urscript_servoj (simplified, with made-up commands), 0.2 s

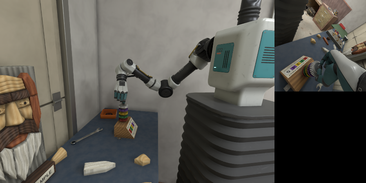R joints 25 32 101 74 -110 -66, 447 -284 1019, 7 0 -100, 0 100 0, 5, tips 17 32 107, 18 61 108, 7 43 74, -10 40 66, -22 39 60. Torso joints 449. Base. Camera 494 480 1275, -17 -96 -23, -99 16 4
servoj([0.4336, 0.5541, 1.7665, 1.2913, -1.9210, -1.1506])
rq_move(241)
set_thumb([0.017, 0.032, 0.107])
set_index([0.018, 0.061, 0.108])
set_middle([0.007, 0.043, 0.074])
set_ring([-0.010, 0.040, 0.066])
set_little([-0.022, 0.039, 0.060])
set_torso([0.449])
set_base([0.000, 0.000, 0.0000])

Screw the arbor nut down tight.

servoj([0.3785, 0.5872, 1.8294, 1.2667, -1.8144, -0.9931])
rq_move(237)
set_thumb([0.017, 0.030, 0.106])
set_index([0.018, 0.060, 0.107])
set_little([-0.021, 0.039, 0.059])
set_base([0.000, 0.000, 0.0003])
